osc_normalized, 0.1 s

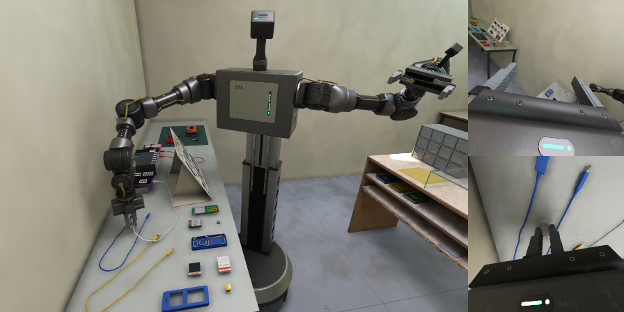R 576 -341 39, 2 1 -100, -81 59 -1, 15. L 351 519 611, 91 -41 -11, -38 -90 20, 110. Base. Camera 1130 327 696, -84 -34 -41, -39 92 2

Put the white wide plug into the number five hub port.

[-0.066, -0.018, 0.129, 0.037, -0.027, 0.088, 1.00, 0.000, 0.000, 0.000, 0.000, 0.000, 0.000, -1.00, 0.000, 0.000, 0.000]
